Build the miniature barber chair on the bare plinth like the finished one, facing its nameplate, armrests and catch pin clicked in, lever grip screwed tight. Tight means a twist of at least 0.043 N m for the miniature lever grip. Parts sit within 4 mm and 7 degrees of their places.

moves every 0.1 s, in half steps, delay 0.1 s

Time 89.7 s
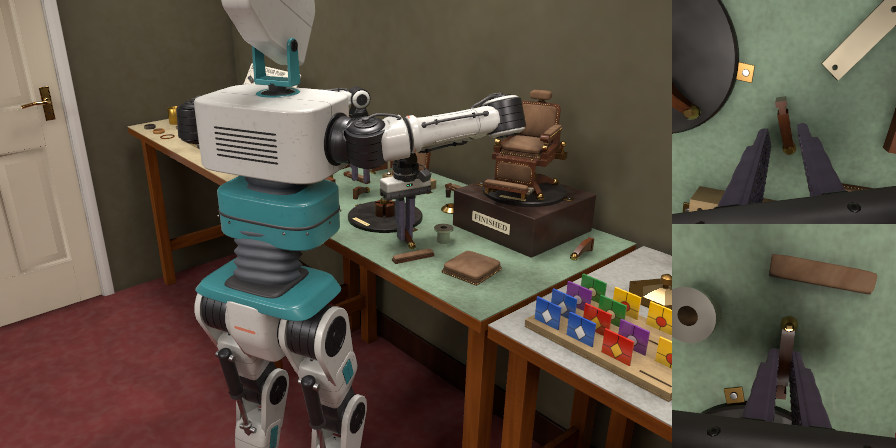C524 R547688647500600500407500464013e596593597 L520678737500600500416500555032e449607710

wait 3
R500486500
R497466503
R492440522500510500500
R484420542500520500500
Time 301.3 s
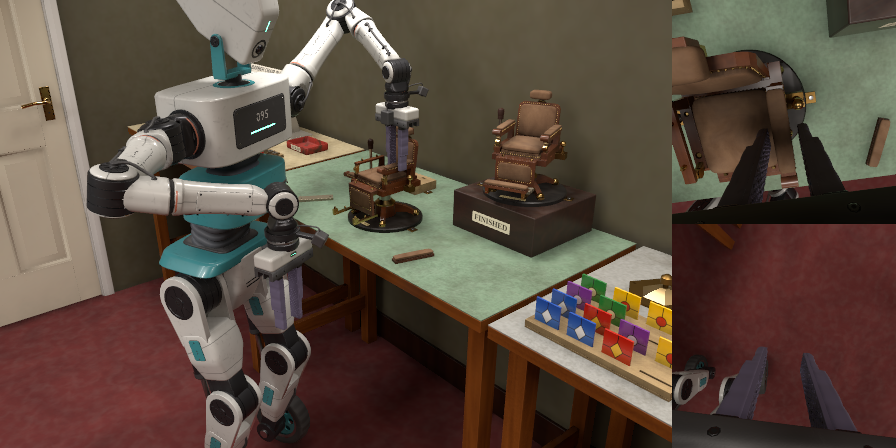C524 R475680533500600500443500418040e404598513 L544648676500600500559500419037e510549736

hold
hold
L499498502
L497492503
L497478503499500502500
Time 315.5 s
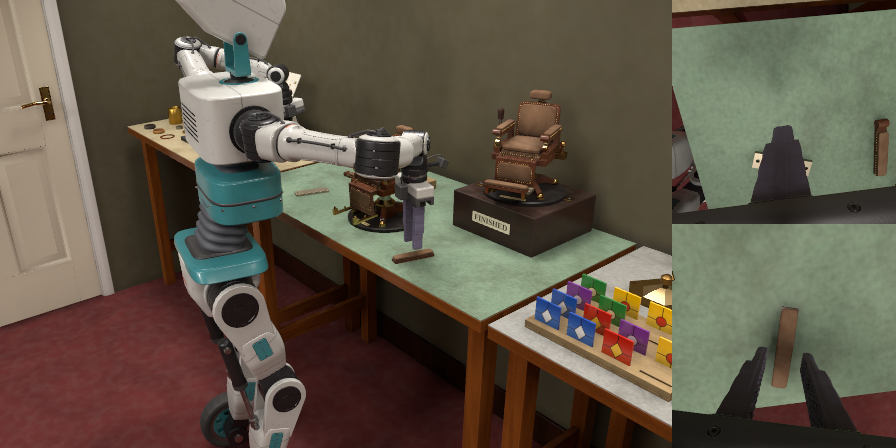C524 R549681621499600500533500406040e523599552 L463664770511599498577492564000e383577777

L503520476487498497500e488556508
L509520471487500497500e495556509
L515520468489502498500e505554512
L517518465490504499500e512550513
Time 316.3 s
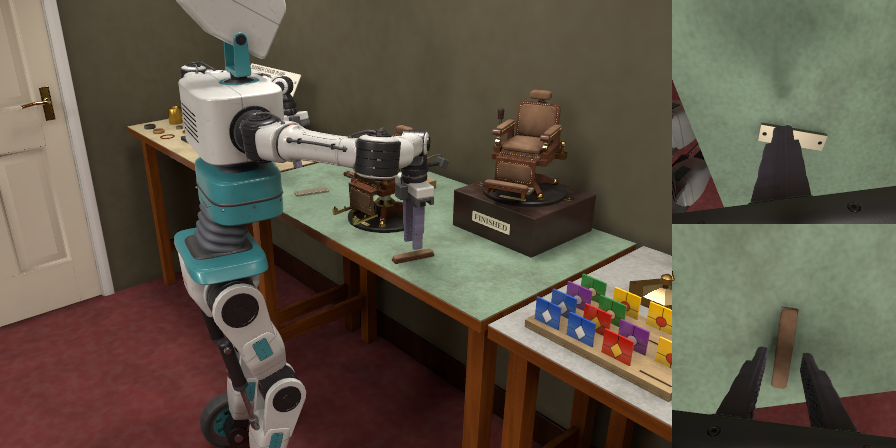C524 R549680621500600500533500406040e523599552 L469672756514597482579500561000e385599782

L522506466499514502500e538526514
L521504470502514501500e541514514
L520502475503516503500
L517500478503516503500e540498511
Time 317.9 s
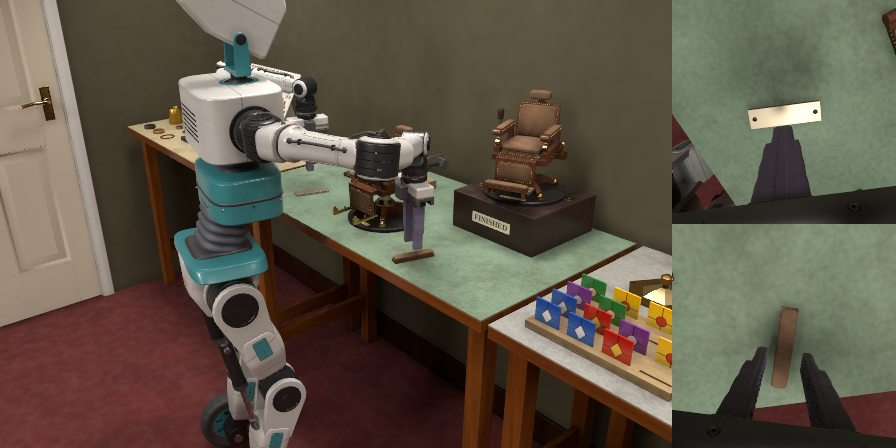C524 R549681621500600500533500406040e523599552 L478671747500600498595501530000e413597787

hold
L500498500
hold
hold
L500504500500502500525
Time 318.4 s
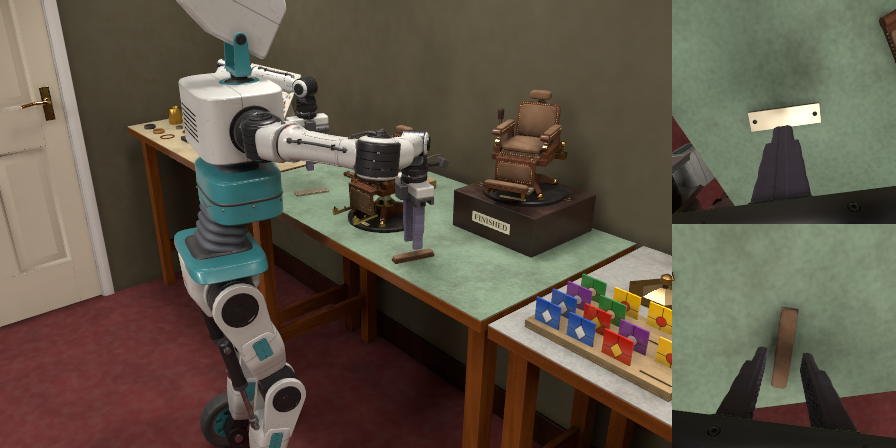C524 R549681621500600500533500406040e523599552 L478671748500600500595500530000e414596787

L502510501500502500540
L502516501500500500540
L500520500500500500540
L500524500503500500540
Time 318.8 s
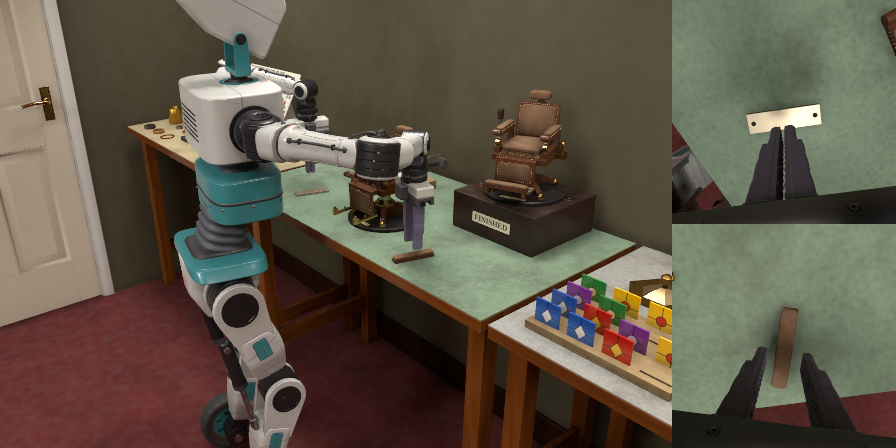C524 R549681621500600500533500406040e523599552 L478673748500600500596500529015e415596787

L500528500501500498540
L500530500500500500540
L500526500500500500540
L502516501500500500540
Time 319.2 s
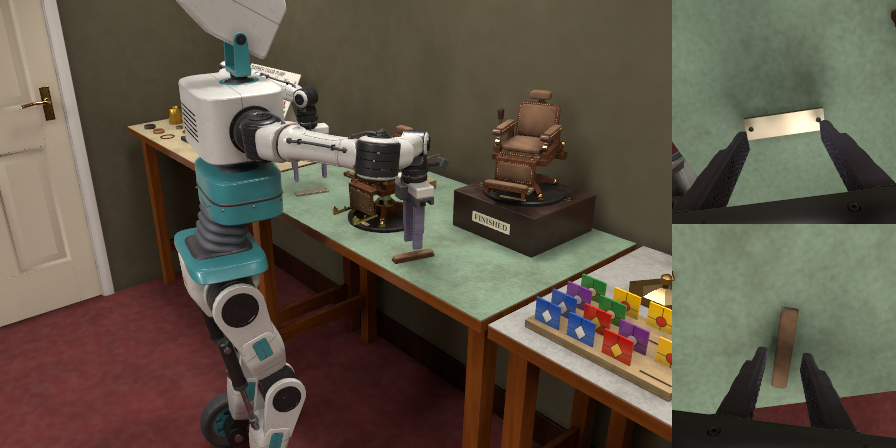C524 R549681621500600500533500406040e523599552 L478679748500600500596500529094e415598787

L500506500500500500524
L500500500
hold
L500502500
L500510500
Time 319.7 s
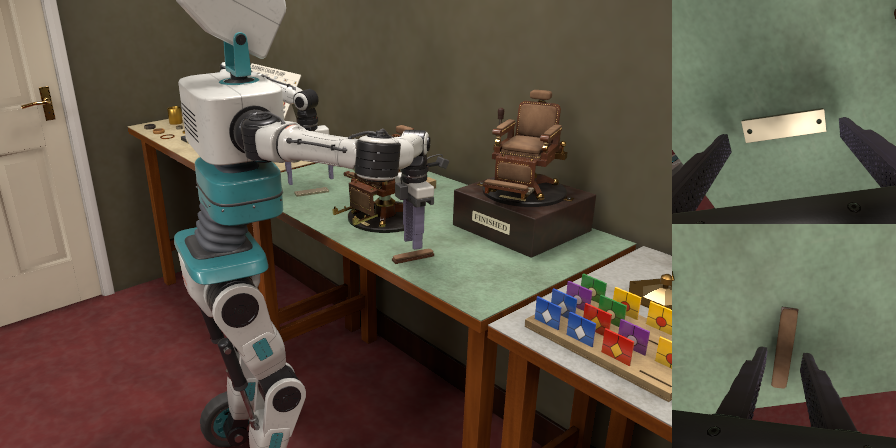C524 R549681621500600500533500406040e523599552 L478681748500600500596500529128e416599787

L500522500
L501532498
L498536499
L500530500
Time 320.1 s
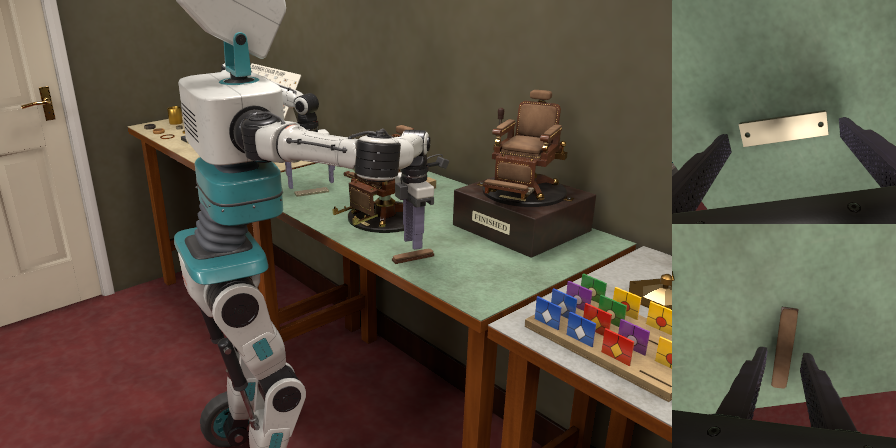C524 R549681621500600500533500406040e523599552 L479685748500600500596500529128e417600787

L500522500
L500512500
L500506500
hold
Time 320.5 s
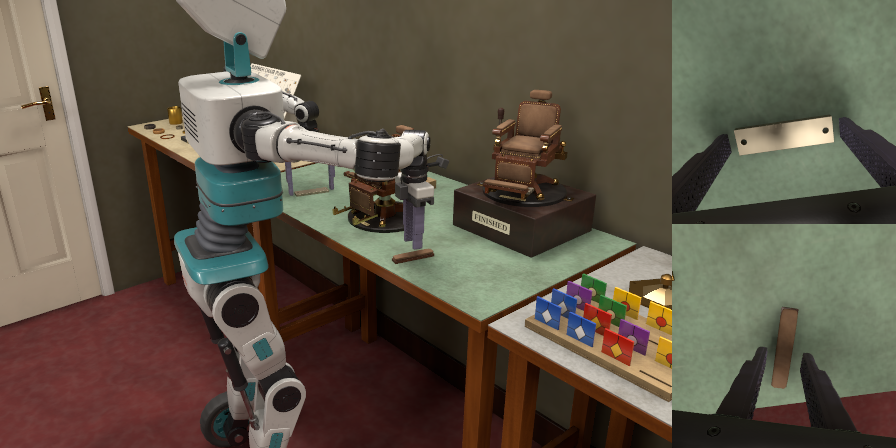C524 R549681621500600500533500406040e523599552 L478690748500600500596500529128e418602787

L500502500
L500500500500500500460
L500500500500500500460
L500500500500500500460
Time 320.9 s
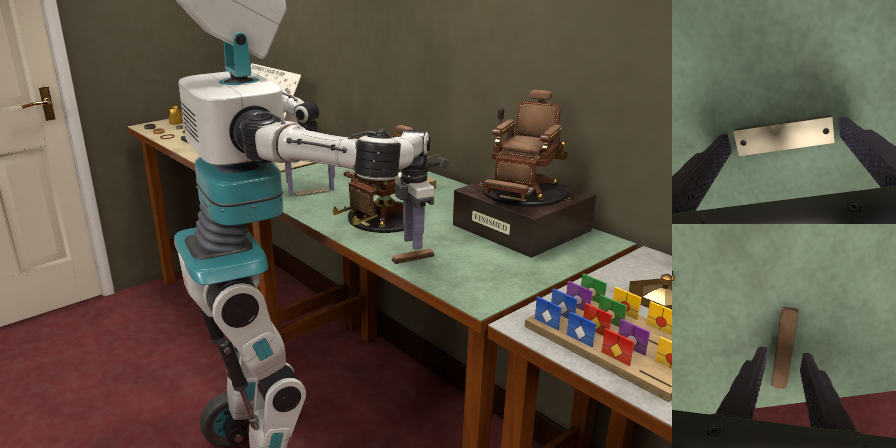C524 R549681621500600500533500406040e523599552 L478690748500600500596500529128e418602787

hold
L500500500500500500460
L500500500500500500490
L500500500500500500490
L500500500500500500490
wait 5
L500486500
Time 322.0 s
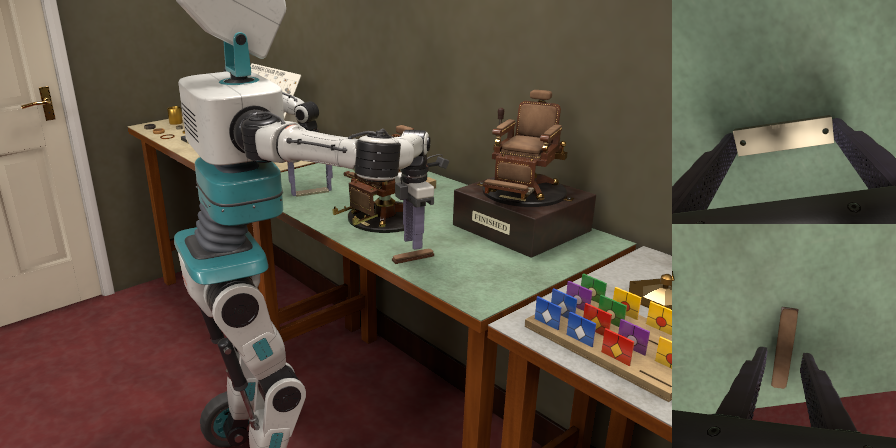C524 R549681621500600500533500406040e523599552 L478690748500600500596500529111e418602787

L503466497500502500500
Re498500499 L510440479500510500500e511474499
L517420459500518500500e532466496
Re502494501 L526416443501526498500e552464492
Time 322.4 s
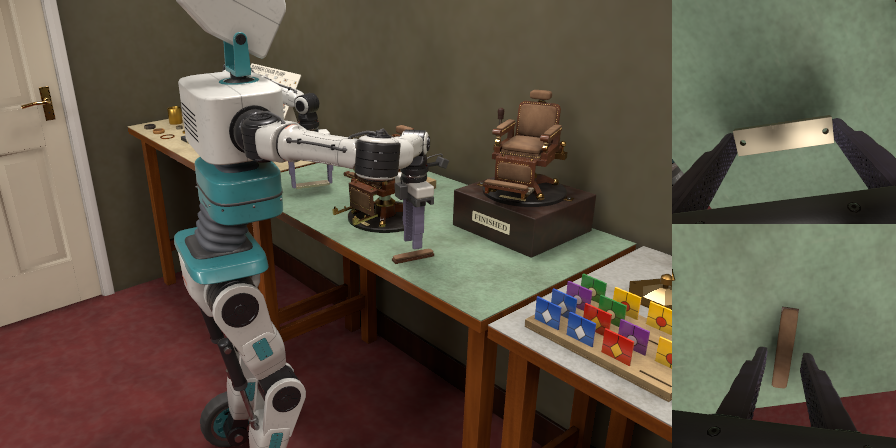C524 R549680621500600500533500406040e523599552 L480681745500600500597499524111e418600787

L529422433500532500500
L532428430500534500500
L532430427500534500500
L532430427501534498500
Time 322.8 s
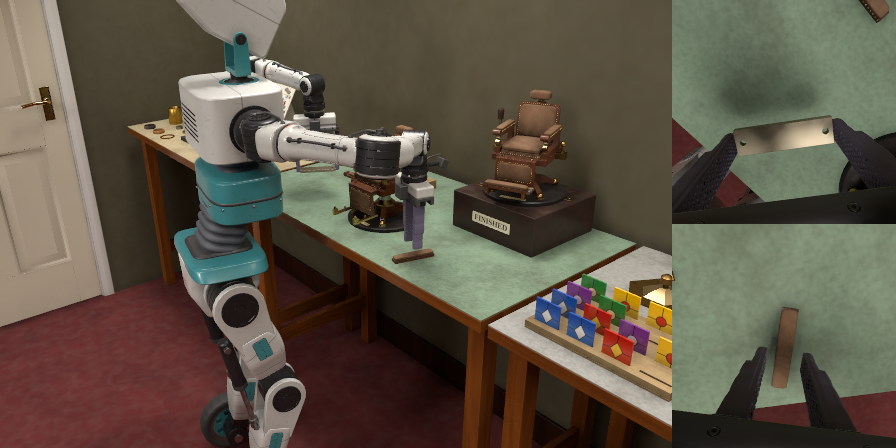C524 R549681621500600500533500406040e523599552 L486664730501600501600499501111e432592784

L532430427501534498500
L533432428501536498500
L534436424500536500500e570456453
L538450417500538500500e574460442
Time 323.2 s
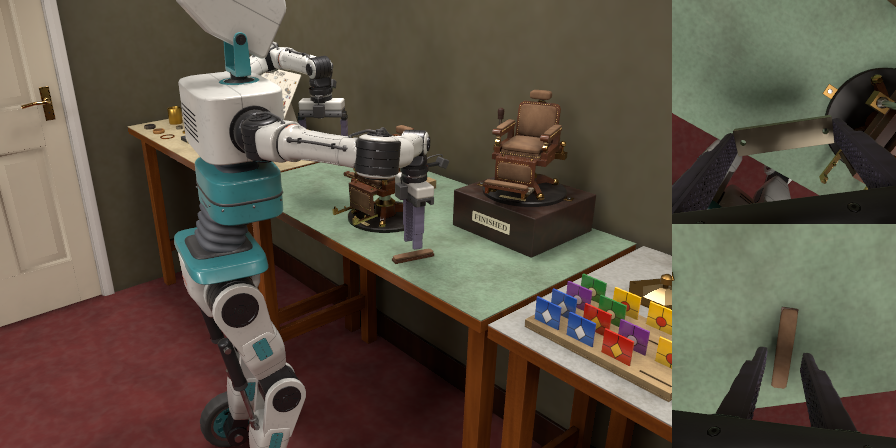C524 R549681621500600500533500406040e523599552 L493648714502600502596499474111e448583777

L541468411501542498500
L543492408501544498500
L543512408501544498500
L542530409501544498500
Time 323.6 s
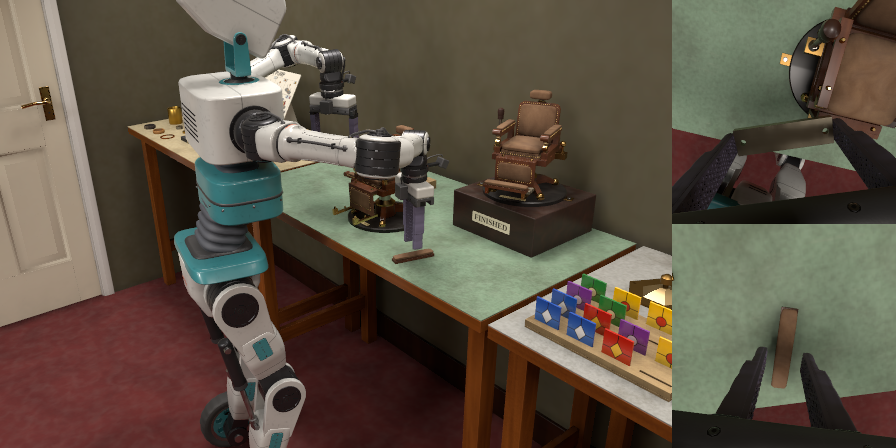C524 R549681621500600500533500406040e523599552 L502643694502600503583500444111e465577762

L539542412501542498500
L536558422501536498500
L531572437500530497500e540532445
L517578465500518497500
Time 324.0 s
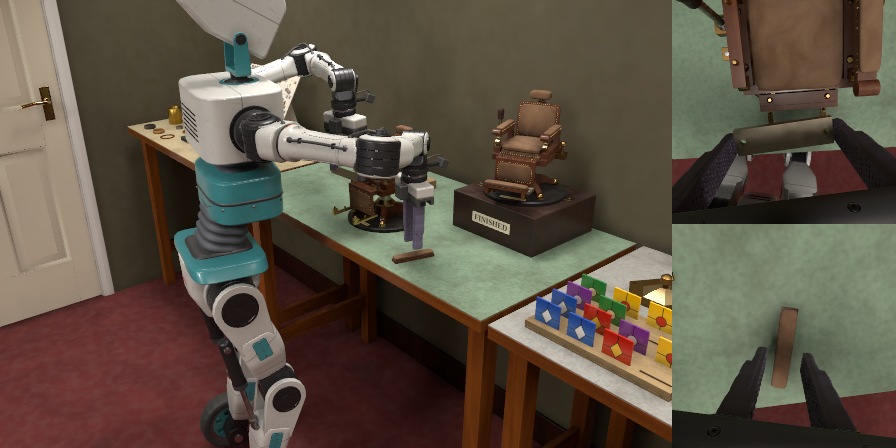C524 R549681621500600500533500406040e523599552 L510654676503600504563501422111e479582745

L505576491
L500568503
L500558503
L500544500
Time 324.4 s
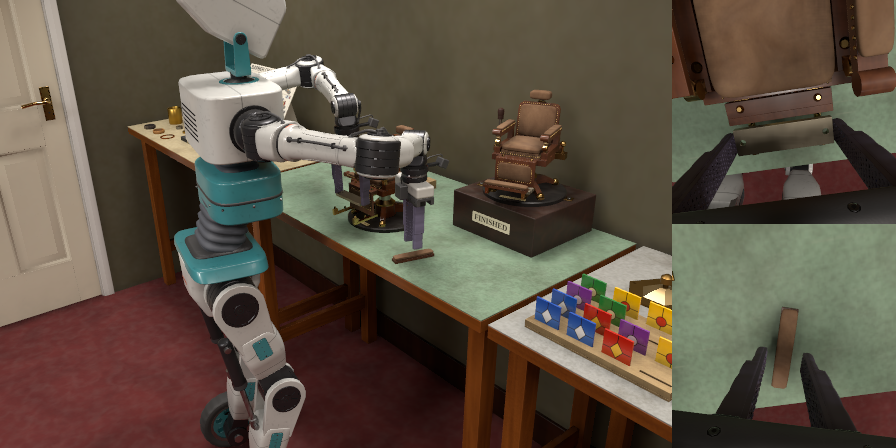C524 R549681621500600500533500406040e523599552 L511670673504600503559500419111e483590741

L500530500
L499516502
hold
hold
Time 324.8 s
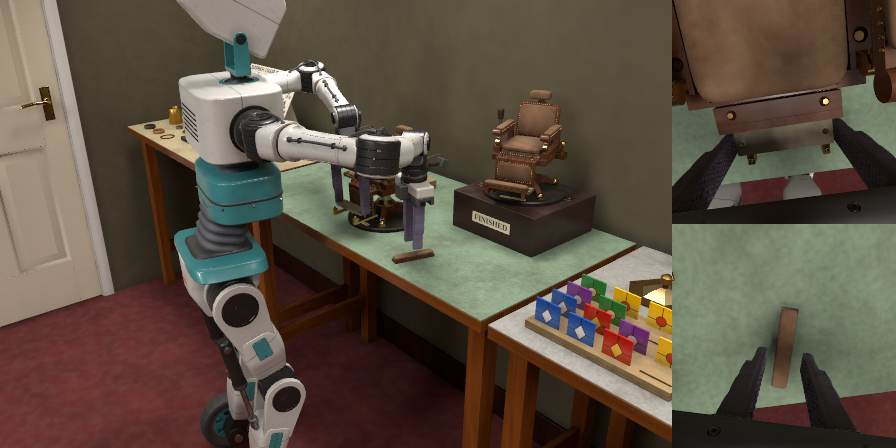C524 R549681621500600500533500406040e523599552 L511675673505600503559500419111e484594741

hold
L504500501
L507502504
L507504504
L507504504501498498500
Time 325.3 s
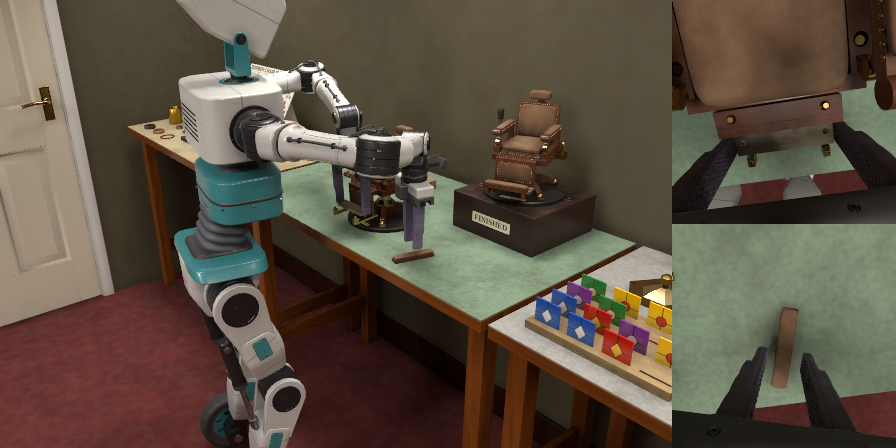C524 R549681621500600500533500406040e523599552 L512676673504600503559500419111e484594741

L506504502
L504508501
L502510501
L502510501
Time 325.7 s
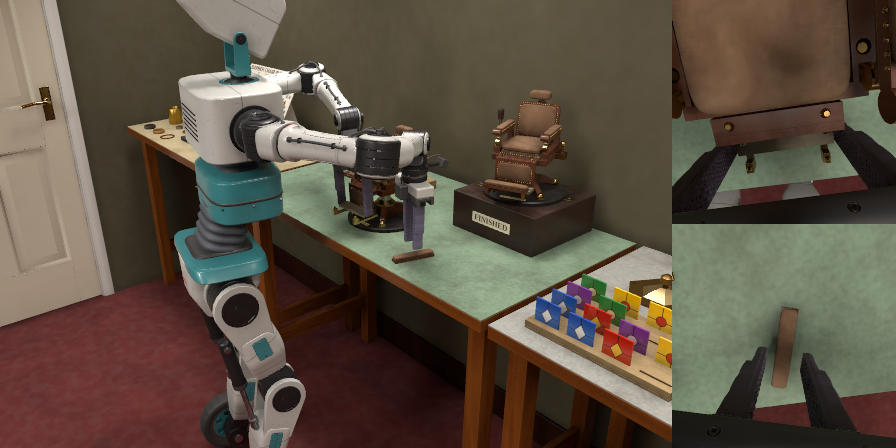C524 R549681621500600500533500406040e523599552 L513677674505600504560500420111e484595740

L499510502500502500500
L499510502
L499506502
hold
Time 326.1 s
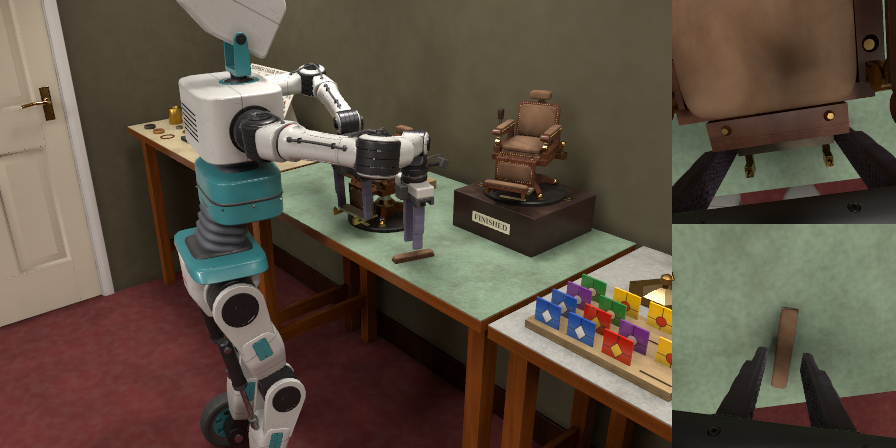C524 R549681621500600500533500406040e523599552 L513679674505600504559500419111e484596741

hold
R500512500
R501524498500498500500
R501532498
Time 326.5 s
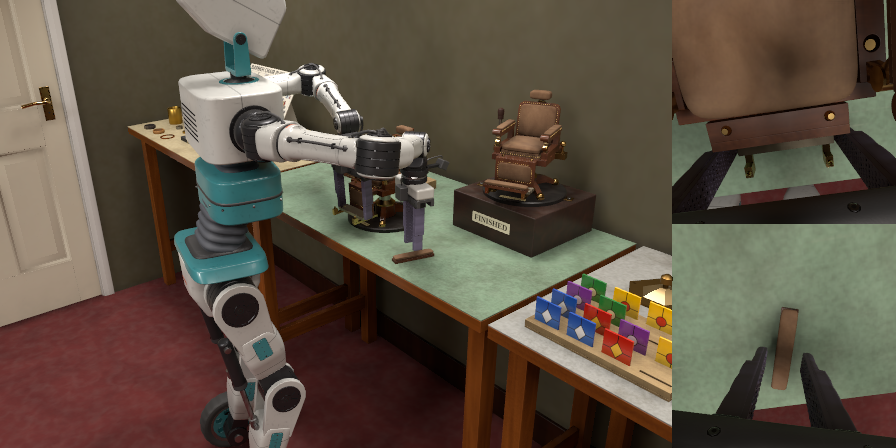C524 R549682621499600500533500406040e523599552 L513679674505600504559500419111e484596741

R500534500
R500530500
R500522500
R500514500
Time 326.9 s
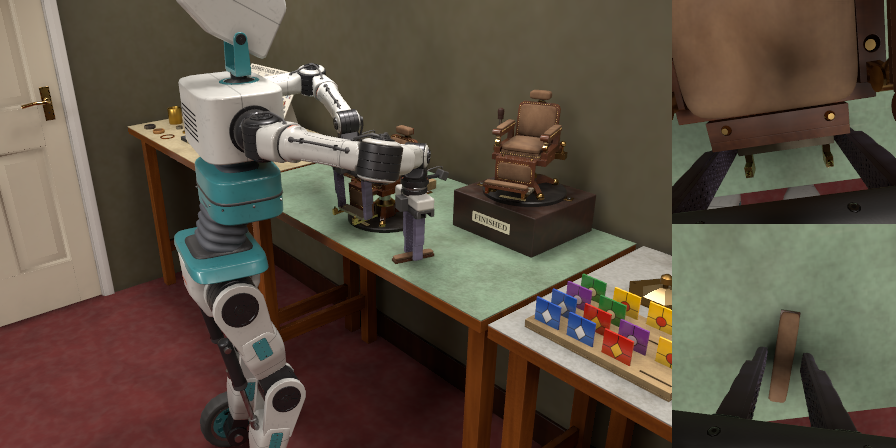C524 R549689621499600500534500406040e524601553 L513679674505600504559500419111e484596741

R500508500
hold
hold
R500500500500500500460 L500502500500502500517
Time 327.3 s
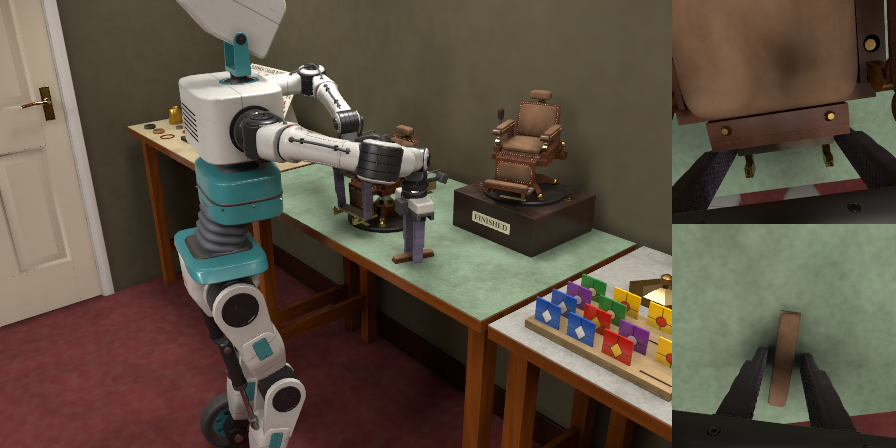C524 R549690621499600500534500406040e524602553 L513679674505600504559500419111e484596741

hold
hold
hold
hold
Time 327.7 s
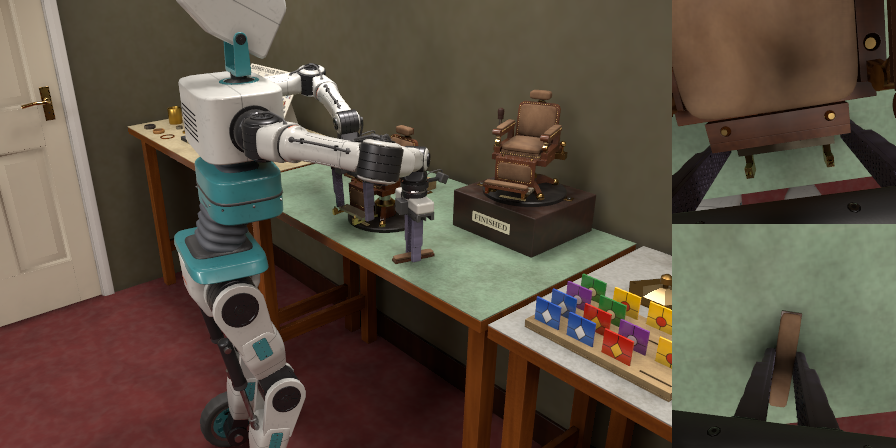C524 R549691621499600500534500406021e524602553 L513680674505600504558500419128e484596741

hold
hold
hold
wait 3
L500482500
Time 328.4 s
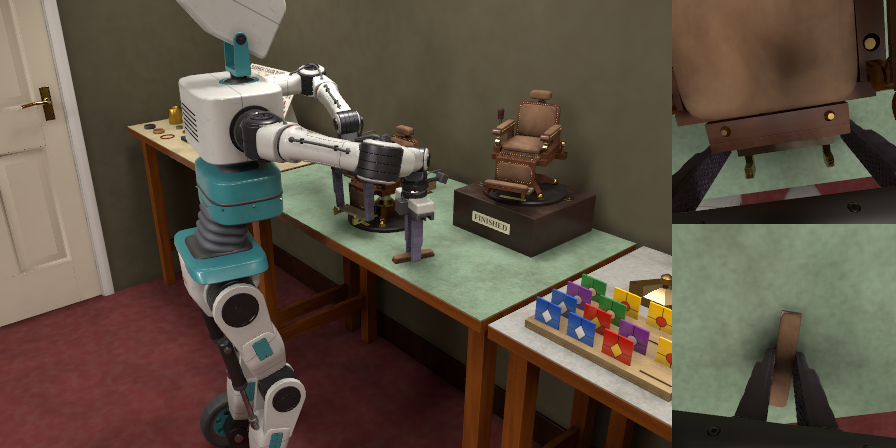C524 R549691621499600500534500406021e524602553 L513680674505600504558500419128e484596741

L500462500e497470500
L500446500e496466502
R500496500 L500434500e493466505
R500486500 L500424500e493462502
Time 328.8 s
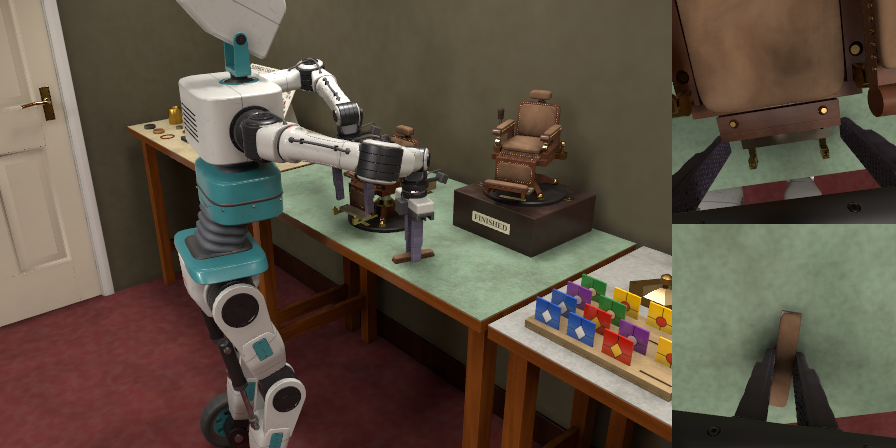C524 R549690621499600500534500406021e524602553 L513672674505600504558500419128e483592741

R496470505500504500500 L500418503500500500495e490456502
R478448526501518498500 L501410517500506500500
R456436547501536498500 L501406535500514503482
R440442562500548500500 L500414558500524503500
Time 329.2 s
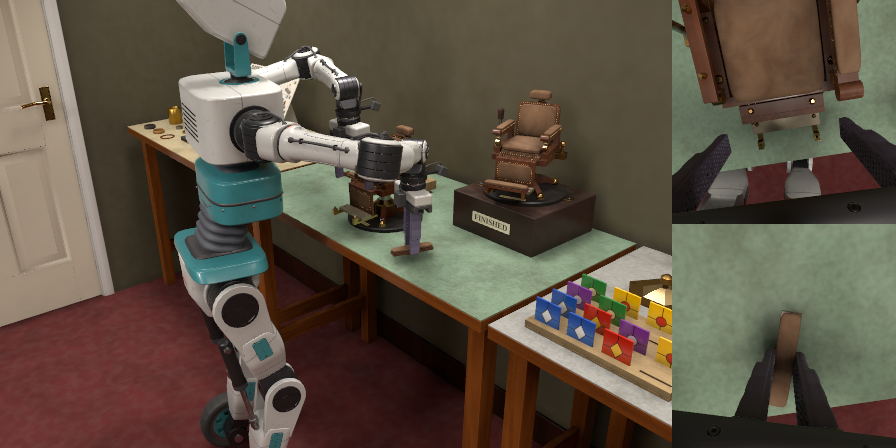C524 R547684623500600501528501404021e524600553 L513654676506600503557500418128e481582743

R433454571502554501500e529476549 L501432578500532503477
R430462574503558500500 L502460595503540503500
R429466576503560500500 L503486603503544503483
R427470577503560500500 L503500606502546504500
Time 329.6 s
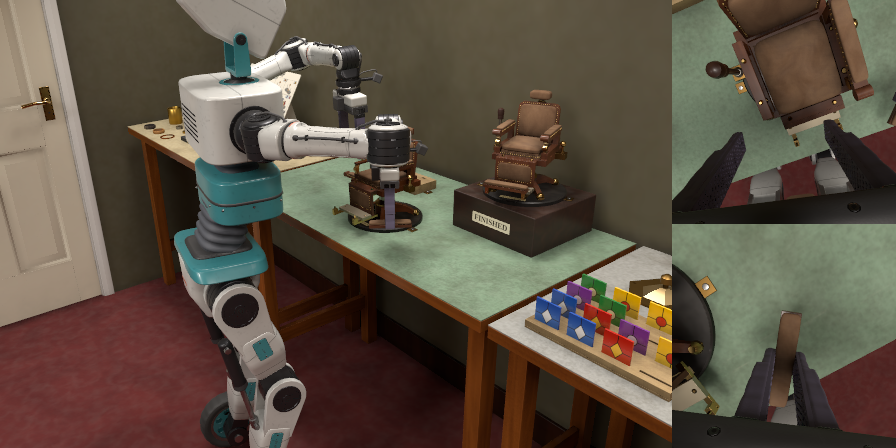C524 R534673638502600501489501401021e530595563 L514639692504600503536501407093e472579754

R427474577504562501500 L503506609502546504483e447518560
R427480577504562501500 L503516609502546501500
R427488577504562501500 L503528603502544501486
R429508576504560501500 L504542599502542501500
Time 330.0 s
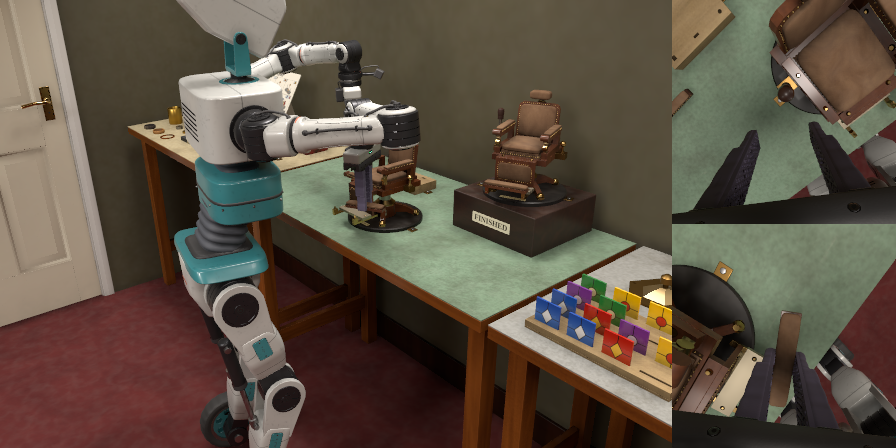C524 R518667655503600502446503416021e537591582 L515640715503600501502501400059e461584768

R437526570504554501500 L505552595502540501492
R462530541504534501500e500510561 L503560590502540501500
R487524512 L502562589502540501500
R500512500 L503560588502538501500e467524519
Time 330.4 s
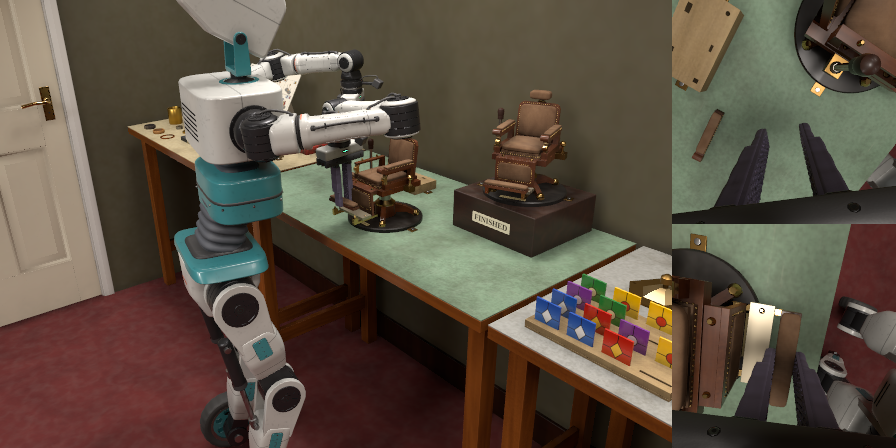C524 R505671669504600503419505441021e539592602 L515651737502600500471501404037e451592776

L503562588502538501500
L502562589502538501500
L503562590502538501500
L505560589500538500500
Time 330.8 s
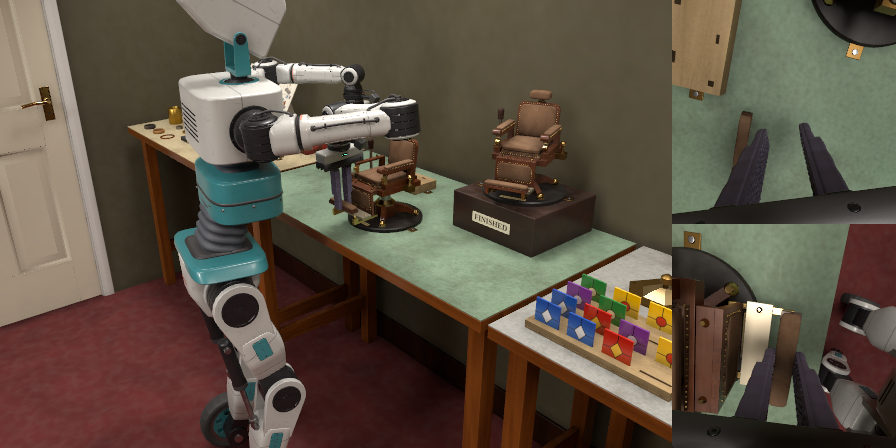C524 R505672669504600504419505442021e539593602 L516665756500600500445500416037e445598780

L503560585501538498500
L501550569501532498500
L501534551501522498500
L502516525
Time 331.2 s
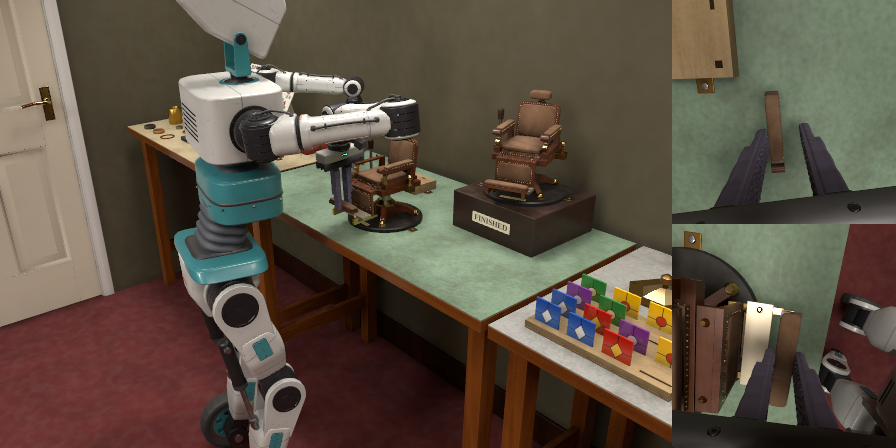C524 R505672669504600504419505442021e539593602 L517678774500600500425500434037e442604781

L502504507500504500500
hold
hold
hold
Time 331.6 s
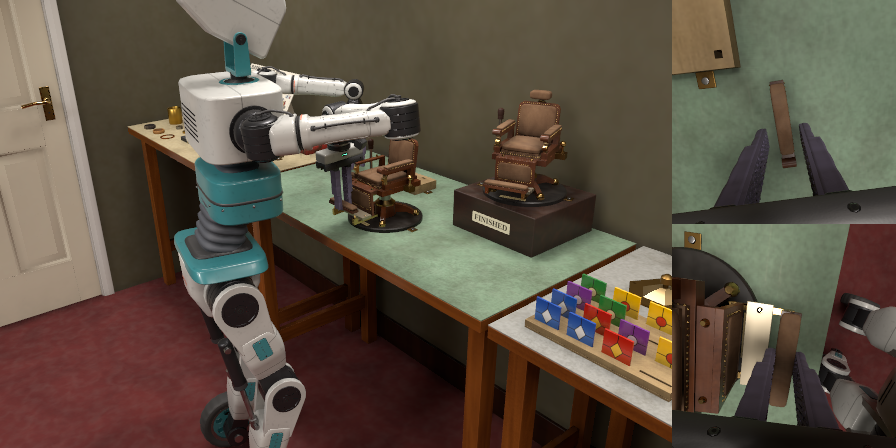C524 R505672669504600504419505442021e539593602 L517680777500600499421499438037e442605781

hold
hold
L501500498
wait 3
R501502498
R504506498
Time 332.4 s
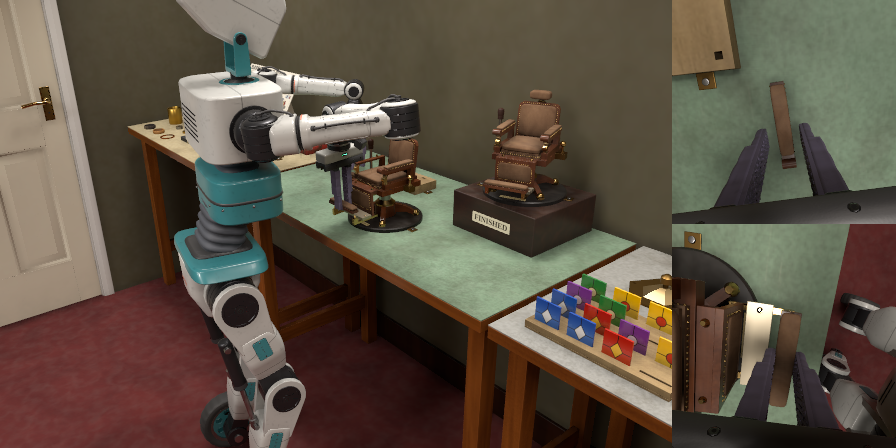C524 R505672669504600504419505442021e539593602 L517680777500600500422500438037e442605781

R504510498498500499500
R503510500
R502510501
R500512500
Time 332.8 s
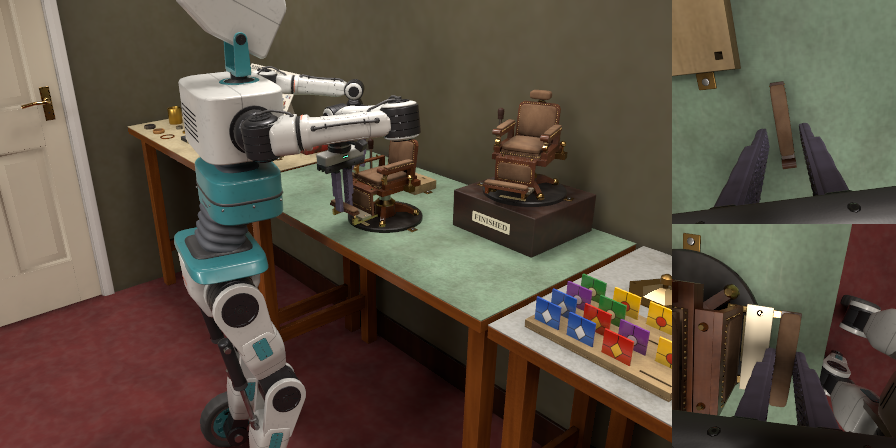C524 R506674669504600503419505442021e539594602 L517680777500600500422500438037e442605781

R500512500
R500510500
R500508500
hold
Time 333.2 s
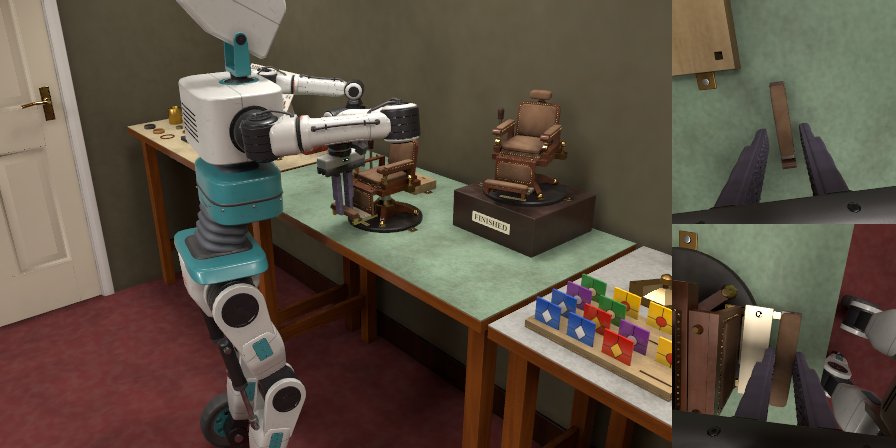C524 R506677669504600503419505441021e539595602 L517680777500600500422500438037e442605781

hold
hold
L502512501e504498498
L503524500503498500500
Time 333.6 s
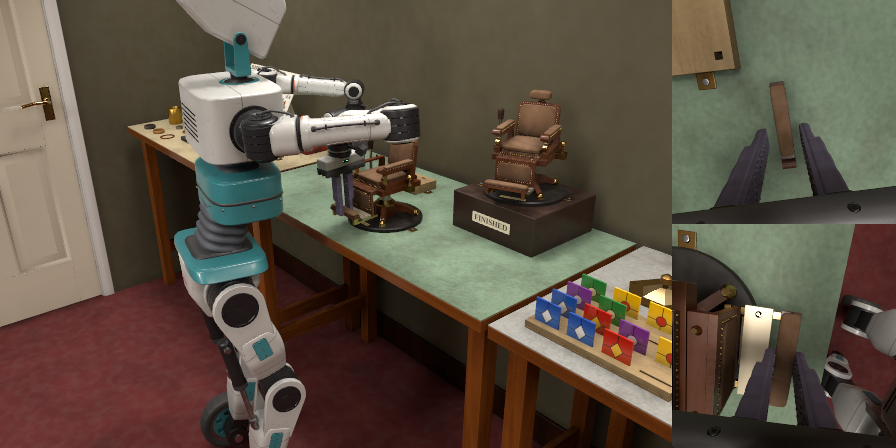C524 R506677669504600503419505442021e539596602 L517680777500600500422500438037e442605781

L501534498
L500536500500500500500
L500530503
L500522500
